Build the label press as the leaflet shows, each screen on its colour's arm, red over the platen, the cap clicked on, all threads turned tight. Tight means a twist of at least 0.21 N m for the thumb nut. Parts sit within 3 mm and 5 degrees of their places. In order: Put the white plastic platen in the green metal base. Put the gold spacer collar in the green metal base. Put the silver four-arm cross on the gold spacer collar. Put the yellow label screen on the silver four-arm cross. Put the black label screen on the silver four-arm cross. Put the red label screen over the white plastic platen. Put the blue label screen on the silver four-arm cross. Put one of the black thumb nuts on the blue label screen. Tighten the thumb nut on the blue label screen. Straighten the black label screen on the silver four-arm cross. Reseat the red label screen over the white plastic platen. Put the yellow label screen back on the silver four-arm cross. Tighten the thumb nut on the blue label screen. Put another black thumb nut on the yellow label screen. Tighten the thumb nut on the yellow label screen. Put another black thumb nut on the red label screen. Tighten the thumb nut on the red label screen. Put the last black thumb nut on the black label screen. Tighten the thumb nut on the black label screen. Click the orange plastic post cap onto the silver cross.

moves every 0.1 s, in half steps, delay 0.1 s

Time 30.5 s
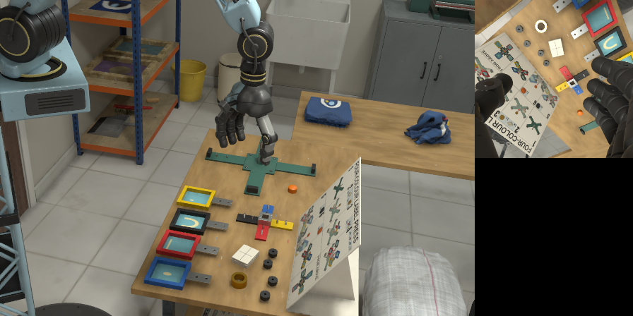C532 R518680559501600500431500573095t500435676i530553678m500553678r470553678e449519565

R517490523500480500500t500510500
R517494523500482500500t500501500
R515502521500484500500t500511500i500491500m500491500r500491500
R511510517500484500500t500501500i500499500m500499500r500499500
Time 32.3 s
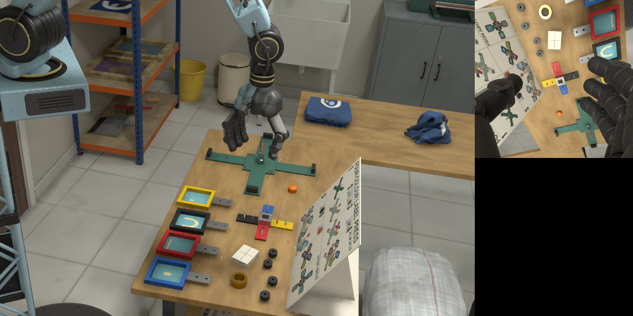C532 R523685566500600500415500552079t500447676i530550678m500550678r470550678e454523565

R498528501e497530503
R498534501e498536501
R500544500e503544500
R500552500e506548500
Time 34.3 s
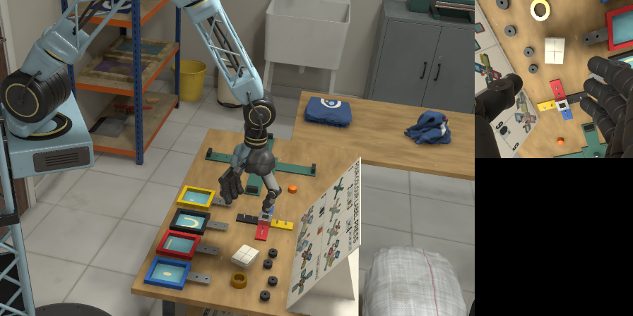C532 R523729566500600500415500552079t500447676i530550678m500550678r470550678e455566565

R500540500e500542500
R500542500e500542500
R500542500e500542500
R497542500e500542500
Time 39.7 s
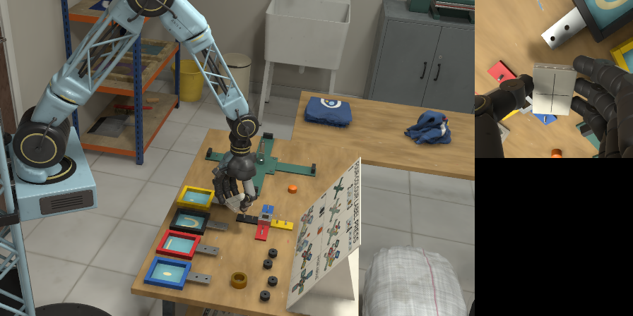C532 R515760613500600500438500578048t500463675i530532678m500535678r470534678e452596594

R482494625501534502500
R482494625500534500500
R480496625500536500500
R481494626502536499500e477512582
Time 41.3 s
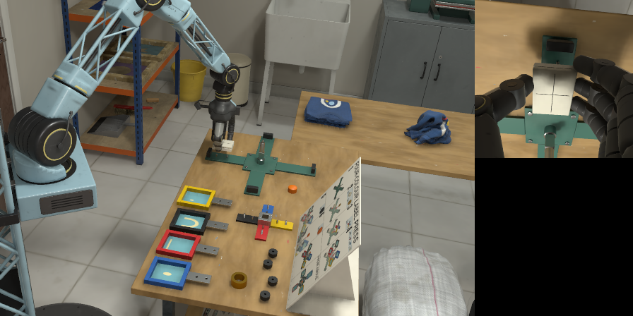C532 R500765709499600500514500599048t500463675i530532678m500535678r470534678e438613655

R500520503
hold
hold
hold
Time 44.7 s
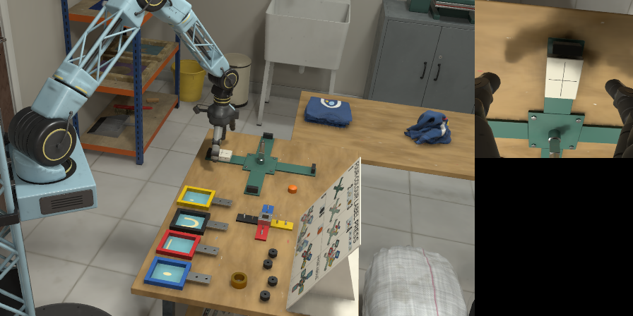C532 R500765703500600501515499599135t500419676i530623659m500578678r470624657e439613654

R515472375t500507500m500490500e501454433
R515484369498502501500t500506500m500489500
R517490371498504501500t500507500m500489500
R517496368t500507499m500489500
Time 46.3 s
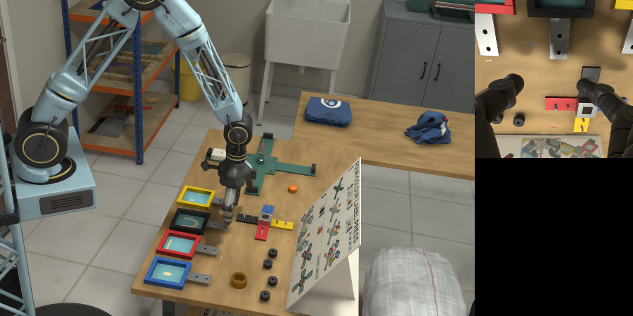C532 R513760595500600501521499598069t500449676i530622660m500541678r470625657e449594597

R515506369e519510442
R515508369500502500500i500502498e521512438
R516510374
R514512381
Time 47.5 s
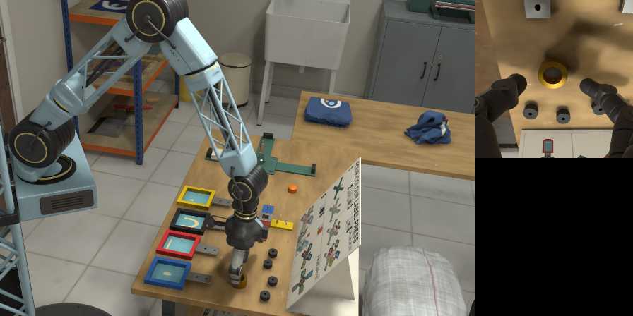C532 R520769543500600500524500597069t500452676i530625657m500545678r470623658e461603567

R499500498
R499502498t500502500m500498500
R500512500t500505500m500495500
R500526500t500509500m500492500
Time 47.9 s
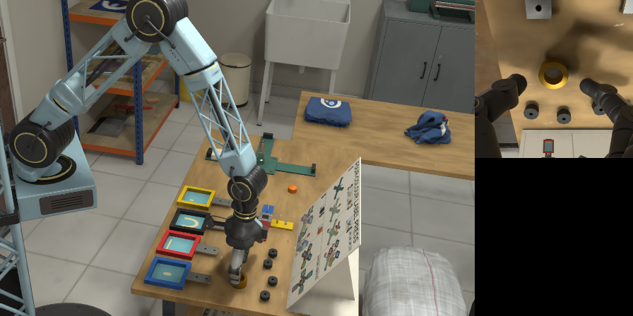C532 R519769542500600500524500597068t500453676i530625657m500544678r470623658e461603567

R502534499t500511500m500489500
R502534499t500512500m500488500
R500528500t500512500m500488500
R498520501t500505499i500499501m500494499r500501499
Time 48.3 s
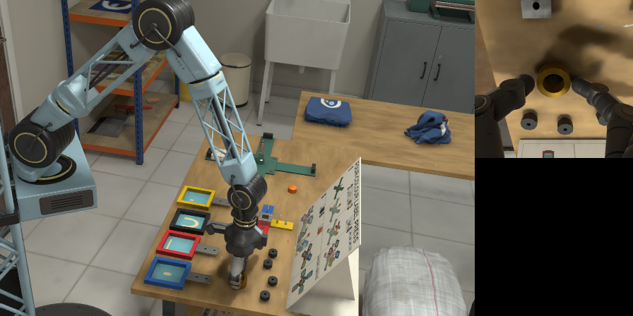C532 R520776542500600500524500597044t500465676i530625657m500532678r470623658e465607566

R498510501t500513496i500495505m500480493r500498502
Rt500524491i500493506m500463484r500495504
Rt500531488i500493506m500455478r500492507
R500500500t500530488i500492506r500491507
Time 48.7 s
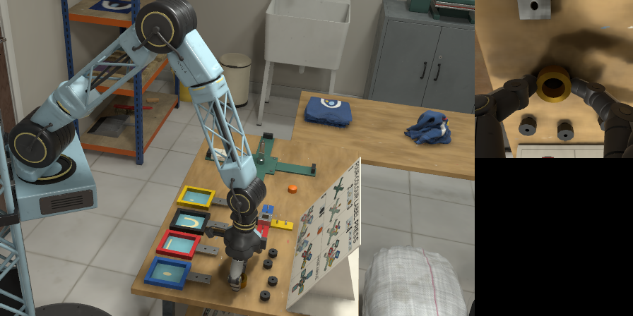C532 R519778542500600500524500597037t500468675i530620662m500528677r470619662e466608565

Rt500531488i500492506m500455478r500493505
Ri500492506r500495504
Ri500492505r500495503
Ri500493504
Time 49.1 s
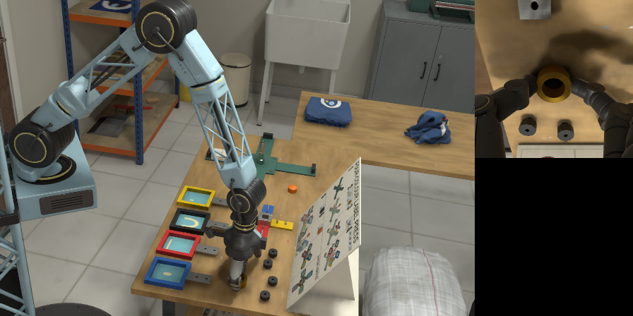C532 R519778542500600500524500597036t500469675i530611668m500528677r470611668e466608565

hold
Ri500494503r500503498
Ri500494503
Ri500494503
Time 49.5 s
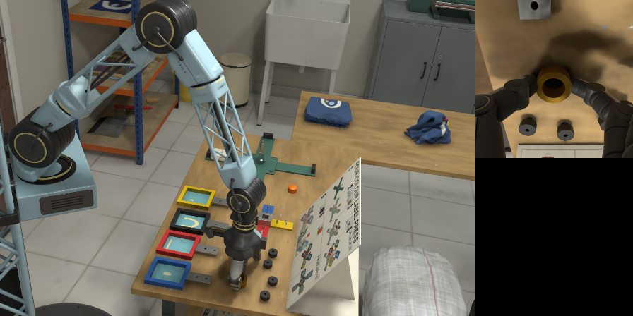C532 R519778542500600500524500597036t500469675i530603673m500528677r470602674e466608565

R500496500i500494503
R500480503
R501460510
R504442533
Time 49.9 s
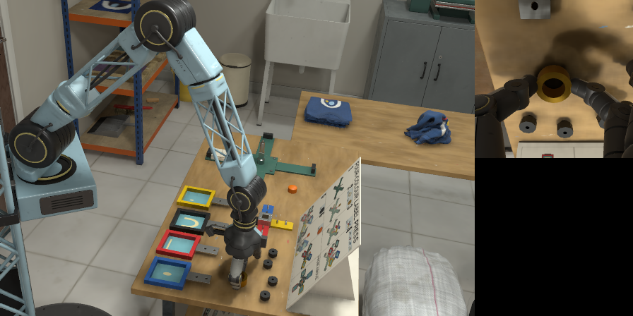C532 R520775543500600500524500597036t500469675i530596676m500528677r470604673e465607565

R509434558
R511440588e466466565
R512450607e473472573
R514462619e478480573
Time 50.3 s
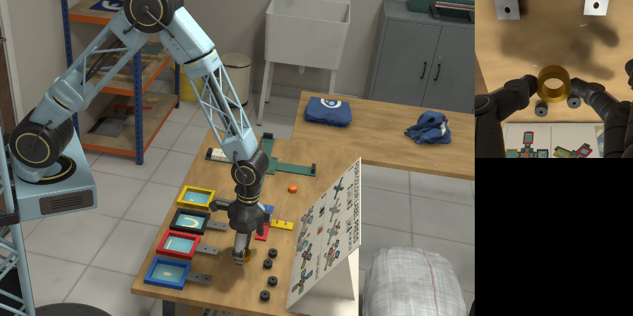C532 R521763557500600500524500597036t500469675i530596676m500528677r470604673e458600574

R515468623e481486568
R515474623e483492567
R514476625e486494564
R515478626e488498560
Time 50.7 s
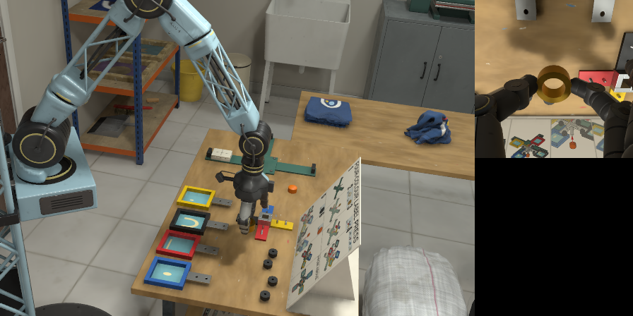C532 R524756582500600499524501597036t500469675i530596676m500528677r470604673e454597589

R516478625e489500559
R515480623e489502559
R516480625e490504556
R515480626e491508555
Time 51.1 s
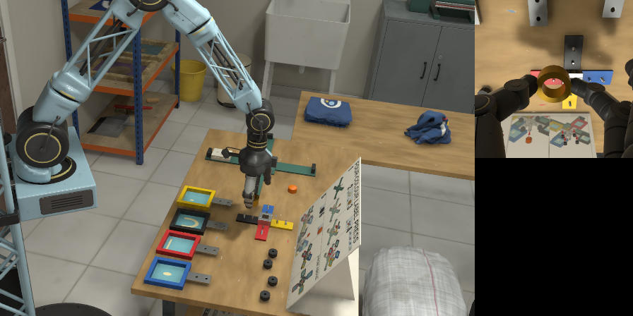C532 R527752608500600499524501597036t500469675i530596676m500528677r470604673e451596602

R516480625e494510555
R514482625e494512555
R514482625502500499500e497516555
R515482626
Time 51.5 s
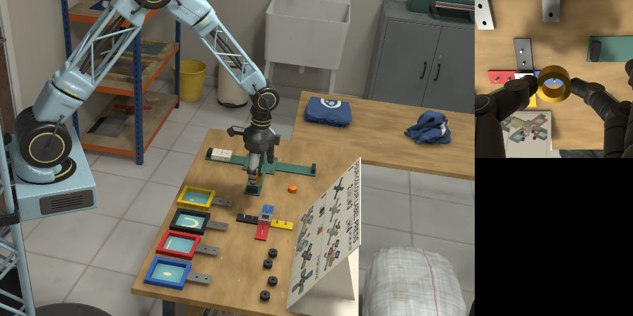C532 R530748635500600499524501597036t500469675i530596676m500528677r470604673e450599615

R515482626
R516484625
R516486625
R515488626
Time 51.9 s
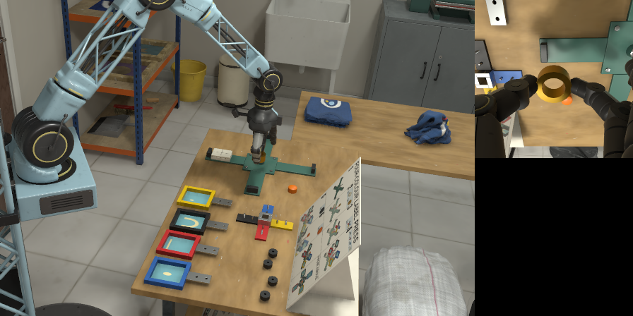C532 R534745661500600499524501597036t500469675i530596676m500528677r470604673e450603626

R514490625
R515492626
R515502621e509550563
R512526605
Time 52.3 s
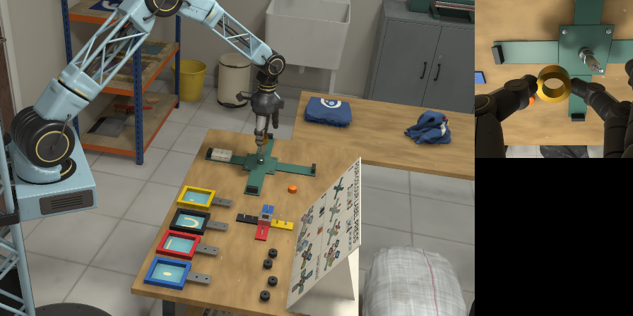C532 R537743688500600499524501597036t500469675i530596676m500528677r470604673e451611638

R509550582
R506564545
R503566513
R500556497
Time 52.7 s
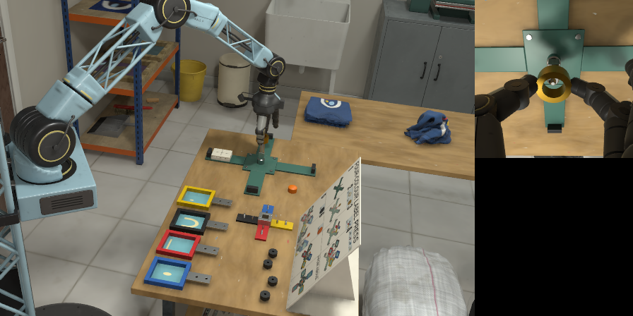C532 R539754702500600499524501597036t500469675i530596676m500528677r470604673e455623649

R500542494
R500522497
hold
hold
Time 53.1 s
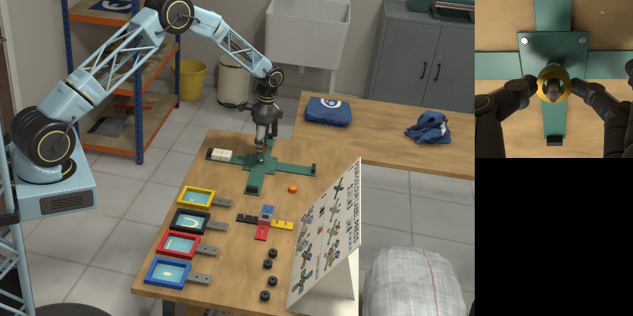C532 R539762702500600500524500597036t500469675i530596676m500528677r470604673e458627651

hold
R500506497
R500514497
R502524499501500502500
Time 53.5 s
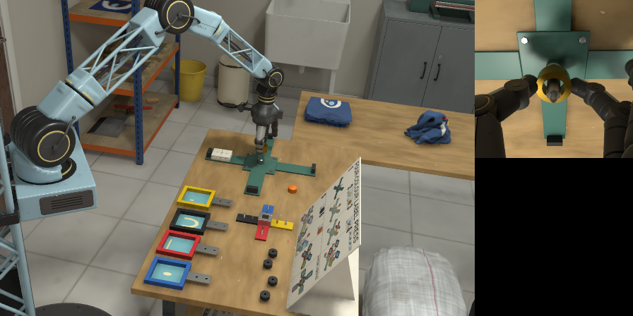C532 R539762702500600500524500597036t500469675i530596676m500528677r470604673e458627651

R500530500
R500532500
R500532500
R499528498
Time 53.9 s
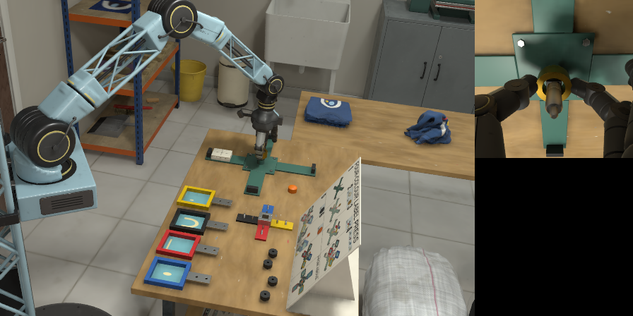C532 R539769702499600501524500597036t500469675i530596676m500528677r470604673e460630651

R499524498
R499520498
R500520500
R500516500
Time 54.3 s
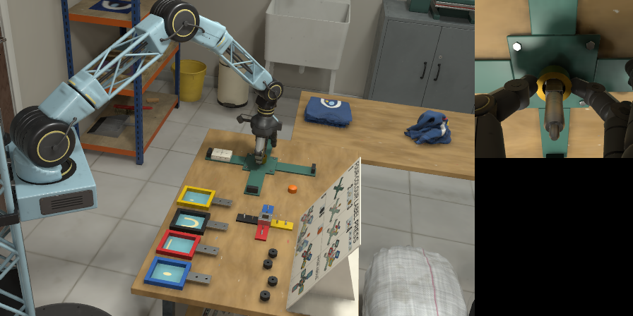C532 R539774702500600501524500597036t500469675i530596676m500528677r470604673e462633652

R499510498
R499504498
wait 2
Rt500516495m500475491r500502499
Rt500501500m500499500r500501500
Rt500499500m500500501
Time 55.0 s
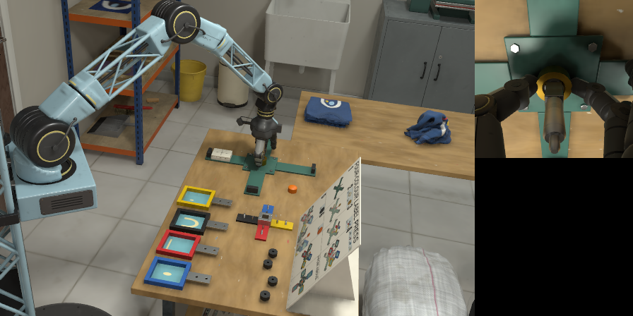C532 R539776702500600501524500597037t500469675i530596676m500529677r470605672e463635653

Rm500499500r500499500
R500500500t500499500m500499500
R500494500t500499500i500502499m500500499r500502499
R500478500t500495500i500504498m500504499r500506496
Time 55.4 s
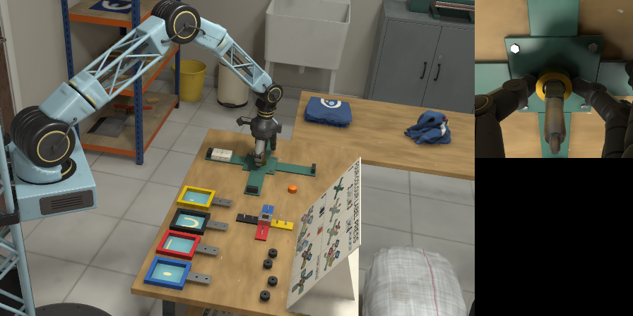C532 R539776702500600501524500597041t500467675i530596676m500531678r470600675e463635653

R500458500t500490500i500516491m500510500r500516490
R500428497t500487500i500518489m500513500r500512492e475460492
R500404494t500491500i500516490r500516488e469448485
R498384488i500514489m500505500r500509493
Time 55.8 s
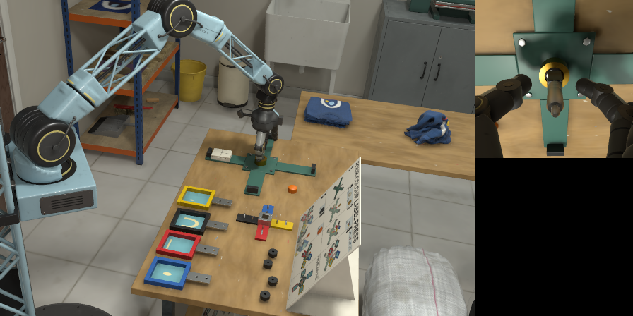C532 R539765701500600501524499597061t500457675i530611667m500541678r470611668e460630651

R499376474i500510492r500507494
R501382452500498500500i500507494r500506495
R499398428i500504497
R497430398498498501500
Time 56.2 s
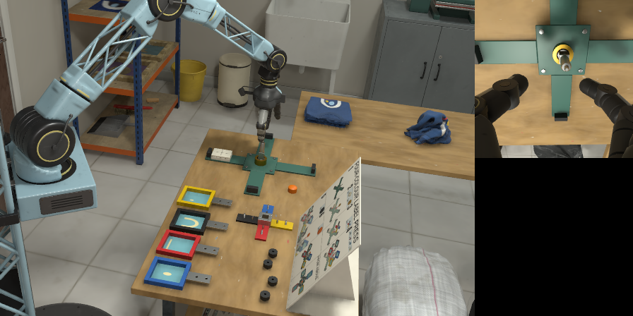C532 R539740694500600501523499597066t500454675i530623658m500544678r470615665e453616644

R497462379r500505496
R497490369r500505496
R497502366498498501500r500505496e490466445
R496510368r500505496
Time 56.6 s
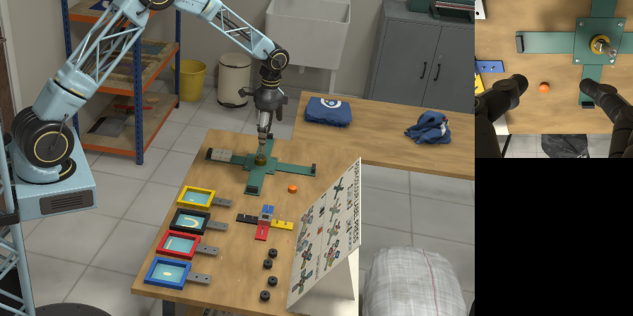C532 R538733669500600501522499598067t500454675i530625657m500544678r470618663e449604630

R497516369r500505496
R497524369r500504496
R497530369498498501500r500503497
R495540373
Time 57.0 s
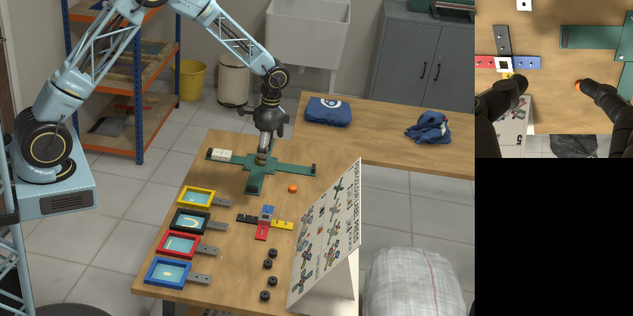C532 R537737642500600501521499598067t500454675i530625657m500544678r470623659e448599618

R497550382
R497568400
R498582423499498498500
R498586452
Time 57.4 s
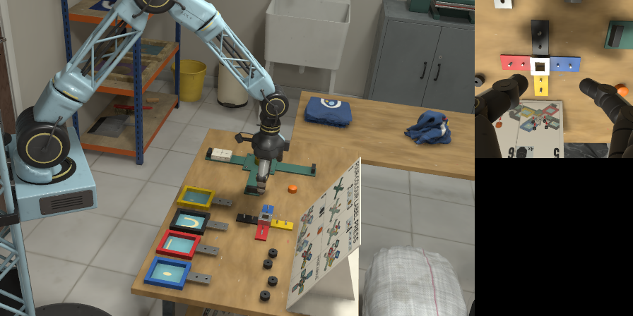C532 R536749619500600501520499598067t500454675i530625657m500544678r470624657e453599608

R499578474e541534505
R499562490
R499544498
R499522498
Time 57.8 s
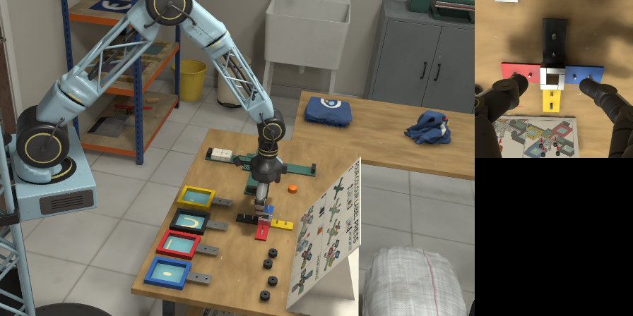C532 R536765614500600500519500598067t500454675i530625657m500544678r470624657e462606607

hold
hold
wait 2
R500514500t500501501m500499501
R500526500500498500500t500505501m500495501
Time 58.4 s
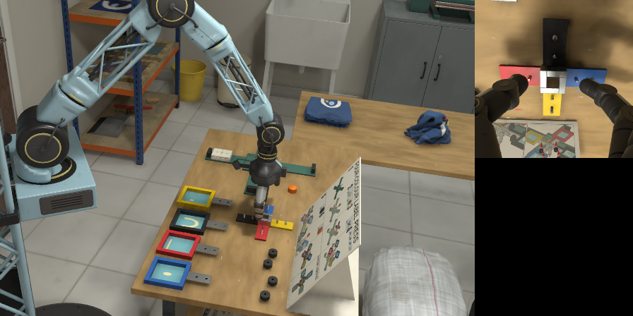C532 R536766613500600500519500598067t500454675i530625657m500544678r470624657e463607608

R500536500t500508500m500492500
R502534499t500511500m500489500
R500528500t500512500m500489500
R500518500t500512500m500488500
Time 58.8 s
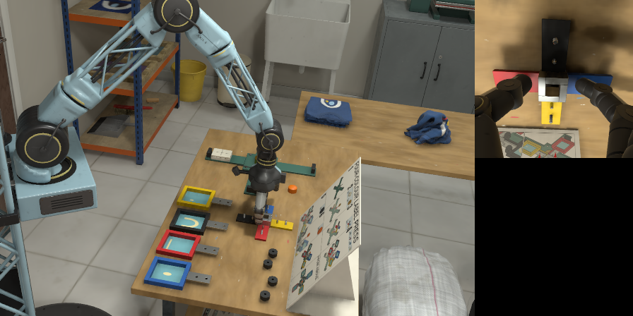C532 R536773613500600500518500598053t500461676i530625657m500537678r470624657e467611608

R500508500t500504499m500494498r500499501
Rt500512496i500497503m500481493r500495504
R500502500t500523491i500494505m500465485r500493506
Rt500530487i500491508m500456478r500492506
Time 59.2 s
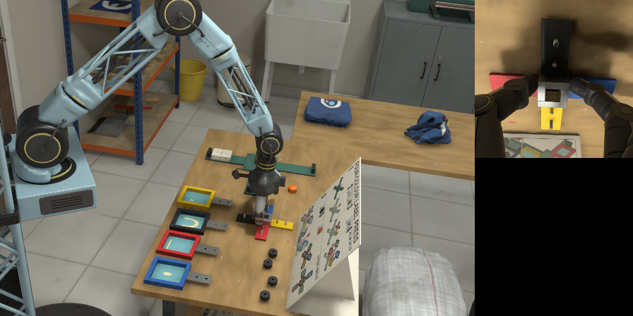C532 R536775613500600500518500598038t500468676i530624658m500529677r470623658e468613608

Rm500457479r500492506
Rt500531487i500492506m500455478r500492506
Rt500530488i500492506r500492505
Ri500492505r500492505
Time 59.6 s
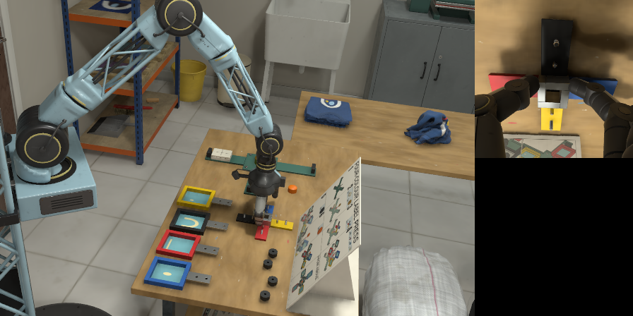C532 R536775613500600500519500598035t500470675i530615665m500528677r470613666e469613608

Ri500494504r500492505
Rr500492505
R500496500i500495503r500492505
R500478500i500496502r500493504
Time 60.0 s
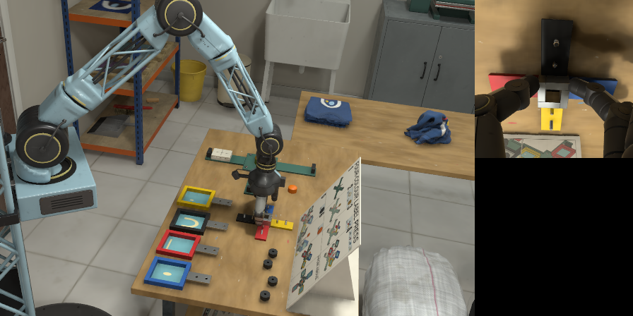C532 R536775613500600500519500598035t500470675i530607671m500528677r470604672e469613608

R500458506500502500500
R501436523500510500500i500498501
R502424546500520500500i500497501
R504426576500534500500
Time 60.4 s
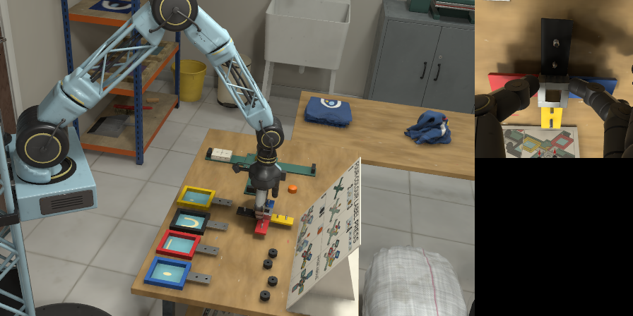C532 R536768615500600500521500598035t500470675i530602673m500528677r470597676e464609608

R503436597500544500500i500497501
R504450610500552500500i500496502e461498580
R505460611499556498500i500495502
R502466611499558498500
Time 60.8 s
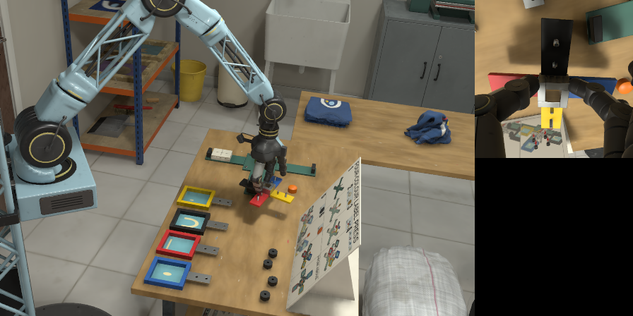C532 R537755633500600501549499587035t500470675i530598675m500528677r470597676e455605620

R504466610500558500500
R504468607500560500500
R505470608500560500500
R504472610500560500500
